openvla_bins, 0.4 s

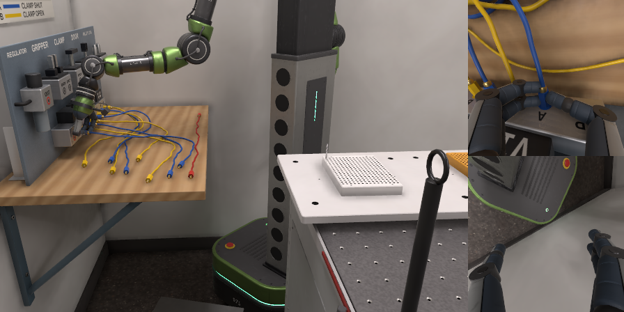R 332 30 1867, -37 80 48, -89 -45 6, 126, tips 0 -75 146, 12 74 147, -12 74 147. L -518 -74 1375, -20 78 59, -16 57 -81, 4, tips 0 8 125, 12 -13 131, -12 -13 131. Base. Camera 1346, -1 -93 -37

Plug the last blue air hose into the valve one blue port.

128 128 128 128 128 128 255 128 128 128 128 128 128 128 128 128 132 128 129 128 128 128 0 128 128 128 128 128 128 128 128 128 128 128 128
